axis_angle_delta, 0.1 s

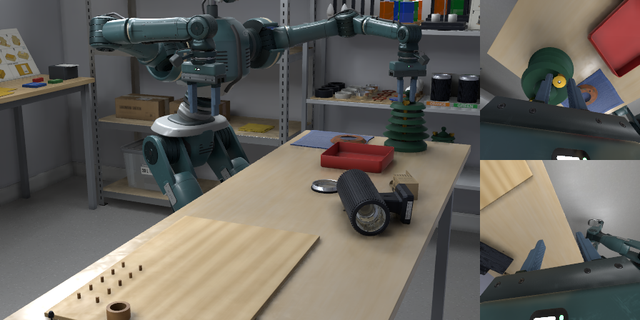R 444 -408 989, 0 0 -100, -99 -17 0, 61. L 552 384 930, 2 -1 -100, -59 -81 0, 30. Base. Camera 1691 -1503 1311, -69 67 -27, 70 71 -1

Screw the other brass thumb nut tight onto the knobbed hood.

right position: 0.0 0.0 0.0
left position: 0.0 0.0 0.0; rotation: 0.00 0.00 1.00 5.5
base: 0.0 0.0 0.0
